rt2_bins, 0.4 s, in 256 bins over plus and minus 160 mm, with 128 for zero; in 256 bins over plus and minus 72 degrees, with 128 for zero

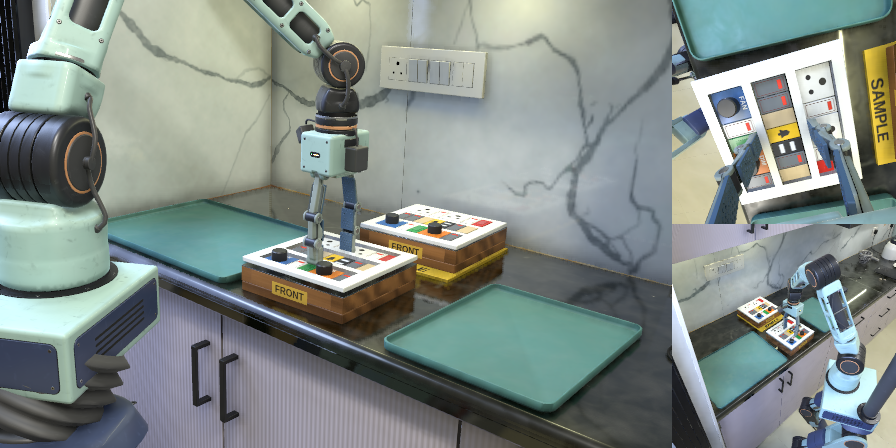R 334 -286 71, 0 1 -100, 89 -45 0, 69. Base. Camera -719 -489 421, 94 18 -28, 19 -98 3

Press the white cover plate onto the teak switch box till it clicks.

0 128 128 128 128 128 128 101 128 128 128
